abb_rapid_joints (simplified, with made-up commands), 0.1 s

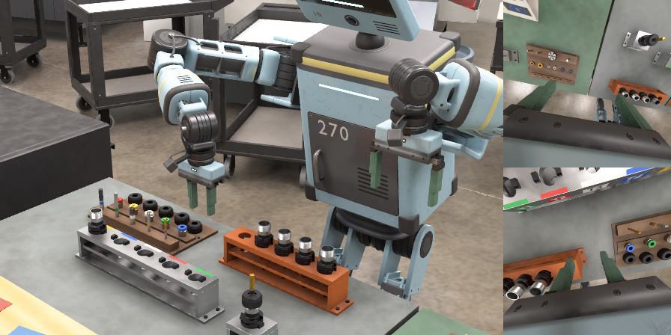R joints 119 44 -119 114 96 -70 66, 410 -211 163, -1 0 -100, 0 -100 0, 48. L joints 130 55 -96 90 -73 107 -143, 457 357 401, 0 0 -100, 0 -100 0, 110. Torso joints 504. Base. Camera 1644 998 1021, -70 -59 -40, -65 76 0
T_ROB_R: MoveAbsJ [119.2,43.7,-119.3,114.2,96.1,-70.1,65.8], v10, fine, tool0;
T_ROB_R: g_MoveTo 47.8;
T_ROB_L: MoveAbsJ [130.0,54.8,-96.4,89.7,-73.0,107.5,-143.4], v10, fine, tool0;
T_ROB_L: g_MoveTo 110.0;
Set_torso [504.1];
Set_base [0.0,0.0,0.0];

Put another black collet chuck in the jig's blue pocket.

T_ROB_R: MoveAbsJ [119.3,37.5,-117.6,117.4,96.7,-69.2,74.8], v400, fine, tool0;
T_ROB_L: MoveAbsJ [129.9,54.8,-96.4,89.6,-73.0,107.4,-143.4], v20, fine, tool0;
Set_base [-0.2,-0.1,0.0];
